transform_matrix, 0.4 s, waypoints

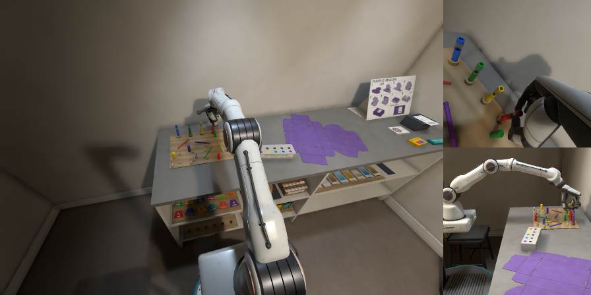R 911 -25 883, 3 -17 -99, 98 17 0, 2, tips 24 47 156, 26 80 158, 9 61 105, -14 57 94, -30 55 85. Base. Camera 23 137 1519, 70 -17 -69, -24 -97 0
matrix: -0.172 0.985 0.033 0.911 0.970 0.175 -0.168 -0.025 -0.171 0.003 -0.985 0.883; gripper: 0.002; thumb: 0.024 0.047 0.156; index: 0.026 0.080 0.158; middle: 0.009 0.061 0.105; ring: -0.014 0.057 0.094; little: -0.030 0.055 0.085
base: 0.000 0.000 0.000

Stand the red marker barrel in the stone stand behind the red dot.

matrix: -0.162 0.986 0.026 0.911 0.972 0.164 -0.166 -0.025 -0.168 -0.002 -0.986 0.887; gripper: 0.000; thumb: 0.025 0.053 0.152; index: 0.027 0.074 0.154; middle: 0.009 0.061 0.099; ring: -0.014 0.057 0.088; little: -0.029 0.057 0.079
